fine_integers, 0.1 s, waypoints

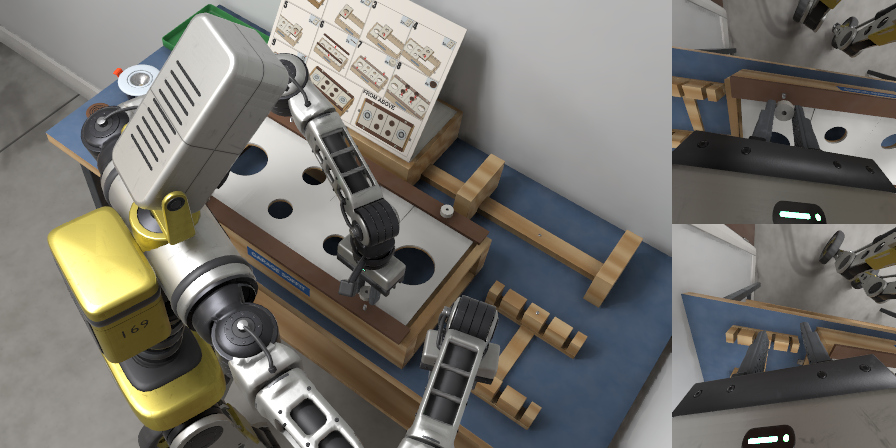R 328 -374 1033, 0 0 -100, -69 73 0, 45. L 317 -153 1017, 0 0 -100, -25 97 0, 25. Base. Camera -150 -693 2208, 34 47 -81, 84 -55 3
32784,-37428,103294,-11578,29203,-65,4512,31745,-15286,101717,-3935,31160,32,2480,0,0,0

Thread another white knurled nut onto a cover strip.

32729,-37470,103303,-11578,29201,-66,4512,31745,-15286,100217,-3885,31150,40,977,-1,1,-12
